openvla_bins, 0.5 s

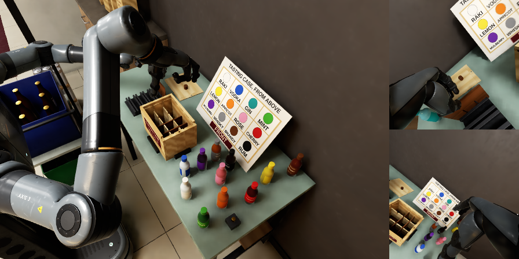R -57 -124 674, 1 64 77, 83 -43 35, 96, tips 17 -13 122, 29 106 123, 6 107 125, -13 40 67. L -179 -261 1231, 0 63 78, -88 37 -30, 13, tips 17 -32 123, 25 -62 124, 6 -62 124, -13 -41 66. Base. Camera 911, -1 -64 -77

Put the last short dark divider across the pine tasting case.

128 128 128 128 128 128 255 128 128 128 128 128 128 128 128 128 128 128 128 127 138 138 128 127 126 18 128 125 128 128 130 128 128 131 128 128 128 128 128 128 128
